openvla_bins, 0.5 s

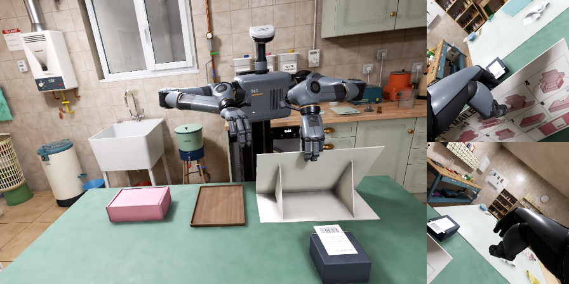R 97 3 771, 16 98 -8, 10 -10 -99, 30, tips 17 24 123, 26 71 125, 6 70 124, -13 40 67. L 331 41 838, 12 85 51, 5 -51 86, 35, tips 17 -20 124, 26 -71 124, 6 -71 124, -13 -40 66. Base. Camera 614, -10 -93 -35

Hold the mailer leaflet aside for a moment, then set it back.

128 128 128 128 128 128 79 128 128 128 128 128 128 128 128 128 128 128 128 129 130 130 128 128 128 54 128 123 127 127 131 128 128 131 128 128 128 128 128 128 128
